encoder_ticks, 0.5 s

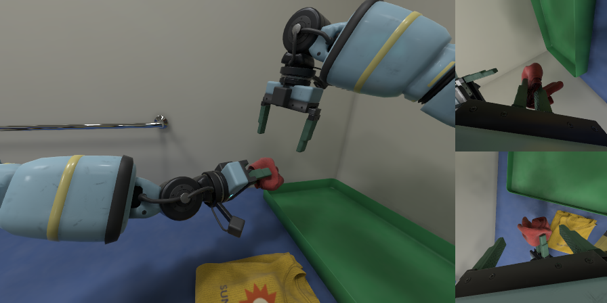R joints 162 22 -93 53 -70 106 96, 637 -195 285, 15 10 -98, -86 -47 -18, 110. L joints 153 15 -114 96 -38 -16 -159, 610 -148 197, 43 -90 -6, 57 33 -75, 14. Torso joints 213. Base. Head -8 18. Camera 266 -13 374, 94 -13 -31, -14 -99 0
3893,2295,986,2648,1253,3249,3139,110,3785,2221,756,3139,1613,1866,241,14,213,0,0,2048,1957,2253

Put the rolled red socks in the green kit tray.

3903,2294,964,2647,1270,3240,3135,110,3754,2226,761,3120,1401,1857,235,8,213,0,0,2048,1957,2253
